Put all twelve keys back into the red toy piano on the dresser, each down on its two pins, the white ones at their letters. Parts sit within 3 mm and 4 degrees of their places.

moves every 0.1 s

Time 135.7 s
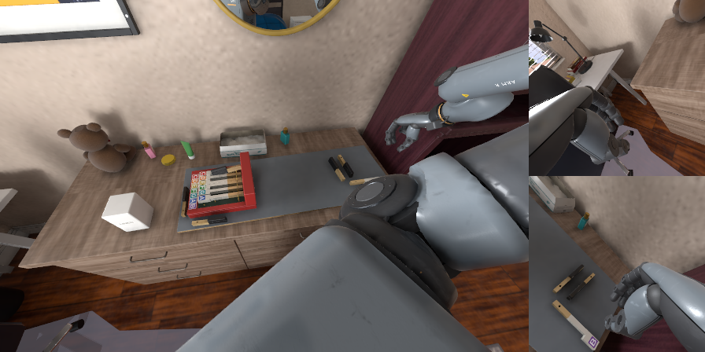C553 R611607361507599492468510594023t517527624i525567625m506567625r487540567e586501272 L348619227499600501590501456023t517473624i525433625m506433625r486432621e410569132 E462552

R459502502496496506500e515520517
R461506500492488501500e514521523
R461510499489483498500e511521533
R460513498487481497500e509521539
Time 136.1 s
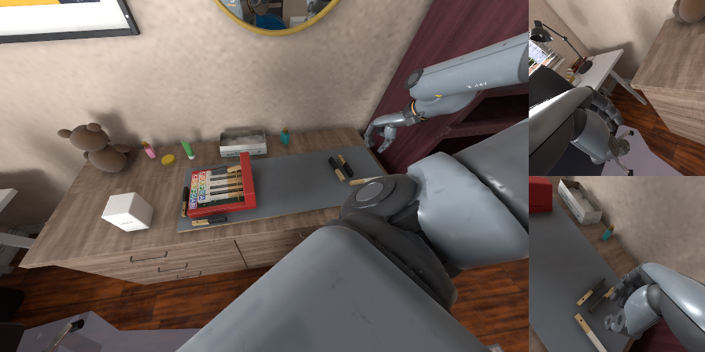C553 R597609361508598482454519587023t517527624i525567625m506567625r487540567e586501275 L348619227499600501590501456023t517473624i525433625m506433625r486432621e410569132 E462552

R459515496485479496500e508522540
R458515492484478495500e506524541
R459515489484477493500e504525541
R461514487484476492500e504528540
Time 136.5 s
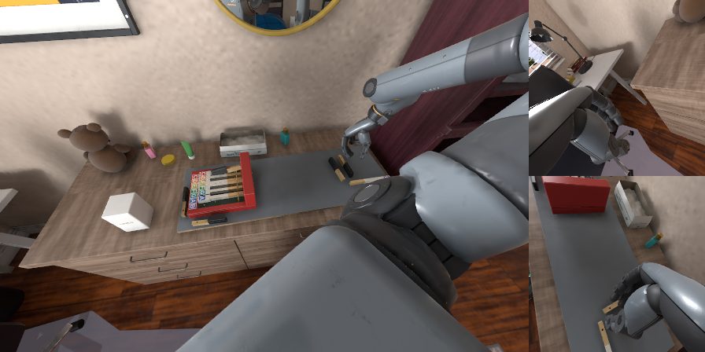C553 R579616356528589464430545555023t517527624i525567625m506567625r487540567e585505286 L348619227499600501590501456023t517473624i525433625m506433625r486432621e410569132 E462552

R463513486484475492500e504530539
R466512486485475491500e504533538
R469510487486476489500e504534535
R472508489488477488500e504537532
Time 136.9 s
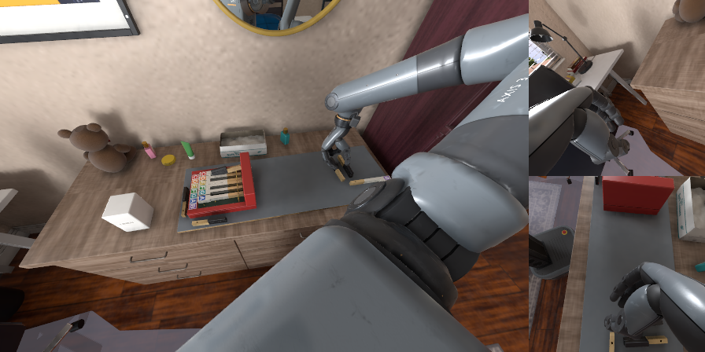C553 R567620350555574461425564515023t517527624i525567625m506567625r487540567e585512298 L348619227499600501590501456023t517473624i525433625m506433625r486432621e410569132 E462552

R475505491491478487500e504538528
R478500495494479487500e505539523
R481496499497481487500e507539518
R484494505502485488500e509540513
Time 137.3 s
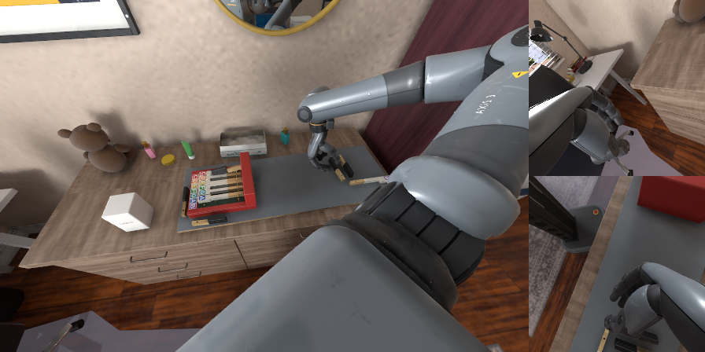C553 R560619349578558476438578490023t517527624i525567625m506567625r487540567e586525307 L348619227499600501590501456023t517473624i525433625m506433625r486432621e410569132 E462552

R487492512509491488500e512541507
R489492521517498490500e513542502
R490495530526507496500e516544495
R491497537532517503500e518548489
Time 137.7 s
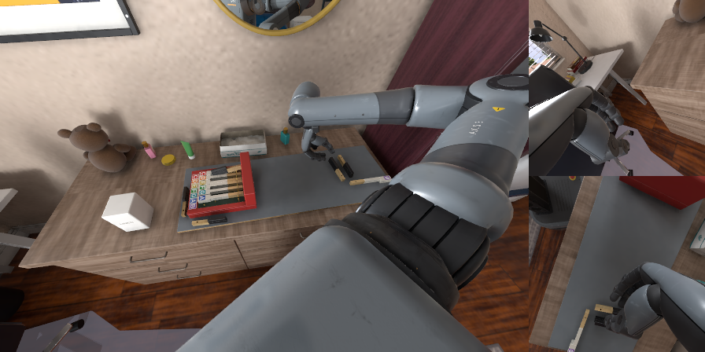C553 R556616361583555490447583517023t517527624i525567625m506567625r487540567e591542308 L348619227499600501590501456023t517473624i525433625m506433625r486432621e410569132 E462552

R497496540535524511500e520548481
R505494538534527516500e521548472
R514491529528526519500e519548467
R518491516519521520500e515545465
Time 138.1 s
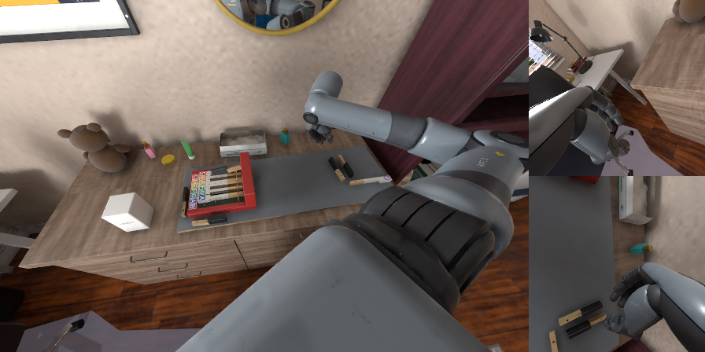C553 R558614374565575490447554566023t517527624i525567625m506567625r487540567e599561298 L348619227499600501590501456023t517473624i525433625m506433625r486432621e410569132 E462552

R519492505512516520500e510542465
R520493498508512520500e506539465
R524495494505510519500e502535467
R529496492505511517500e499531469
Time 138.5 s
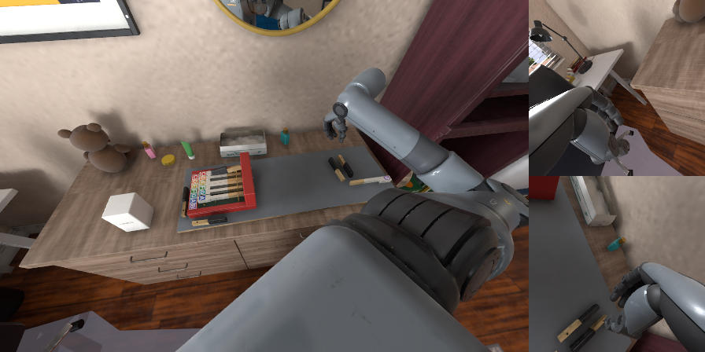C553 R570611375533594490452526584023t517527624i525567625m506567625r487540567e603577283 L348619227499600501590501456023t517473624i525433625m506433625r486432621e410569132 E462552

R532497490505511515500e497528471
R534498487505511513500e495524473
R535498484505511511500e494520475
R535498483505511509500e493517479
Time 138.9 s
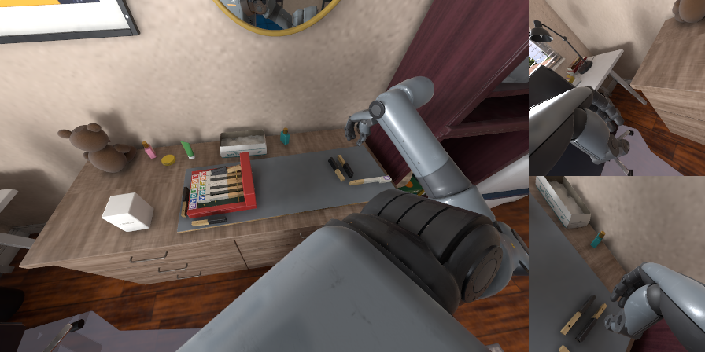C553 R583610370515599493463512592023t517527624i525567625m506567625r487540567e601588267 L348619227499600501590501456023t517473624i525433625m506433625r486432621e410569132 E462552

R533500482504510508500e493514483
R530501483503509507500e494511487
R527501483503509505500e495508491
R522501485502508503500e496506495
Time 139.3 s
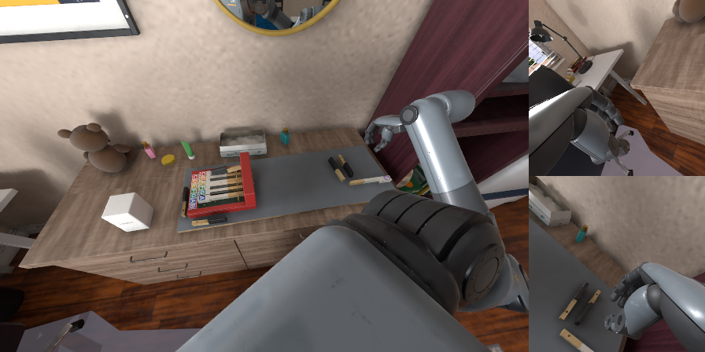C553 R599610362503600498478502597023t517527624i525567625m506567625r487540567e598594256 L348619227499600501590501456023t517473624i525433625m506433625r486432621e410569132 E462552

R517501487502506503500e497504499
R512501489502504502500e498503503
R508501493501502501500
R503501496500501500500
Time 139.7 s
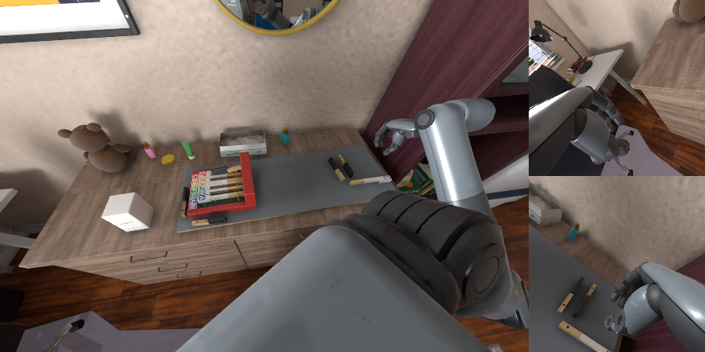C553 R604610358500600500483500598023t517527624i525567625m506567625r487540567e596596251 L348619227499600501590501456023t517473624i525433625m506433625r486432621e410569132 E462552

hold
hold
R498500500
hold
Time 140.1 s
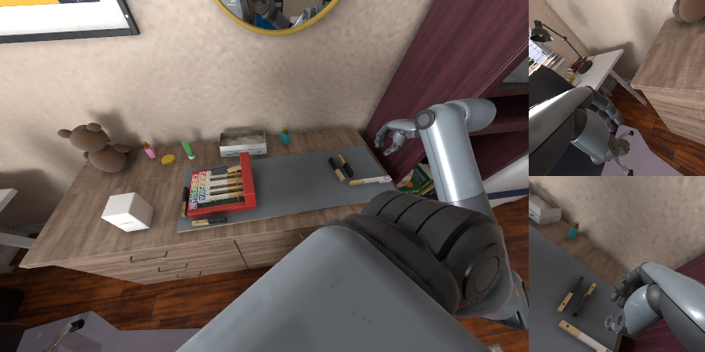C553 R604610358500600500483500599023t517527624i525567625m506567625r487540567e596596251 L348619227499600501590501456023t517473624i525433625m506433625r486432621e410569132 E462552

R499503499
R500508499
R502516499
R504526500
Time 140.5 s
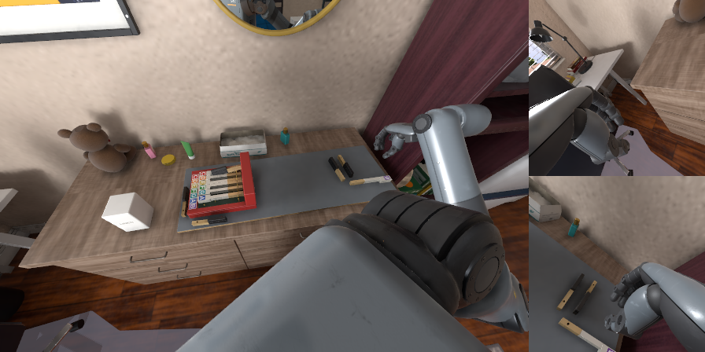C553 R606615358500600500483500599023t517527624i525567625m506567625r487540567e596597250 L348619227499600501590501456023t517473624i525433625m506433625r486432621e410569132 E462552

R506533500
R508536500
R510537500
R510537500
